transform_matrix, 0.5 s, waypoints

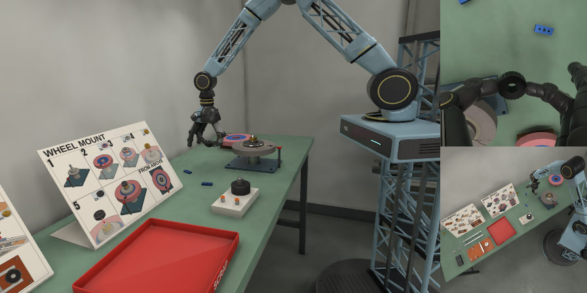R 702 -227 122, 1 -2 -100, 77 -63 3, 36, tips 0 -33 159, 30 95 176, 0 26 159, -30 95 176. Camera 636 943 439, 2 -96 -27, -100 0 -6
matrix: 0.633 0.774 0.015 0.702 0.774 -0.632 -0.023 -0.227 -0.009 0.026 -1.000 0.122; gripper: 0.036; thumb: 0.000 -0.033 0.159; index: 0.030 0.095 0.176; middle: 0.000 0.026 0.159; ring: -0.030 0.095 0.176

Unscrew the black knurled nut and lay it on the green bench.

matrix: 0.663 0.745 0.079 0.702 0.749 -0.659 -0.075 -0.227 -0.003 0.109 -0.994 0.024; gripper: 0.021; thumb: 0.000 -0.016 0.151; index: 0.030 0.094 0.176; middle: 0.000 0.002 0.147; ring: -0.030 0.095 0.177
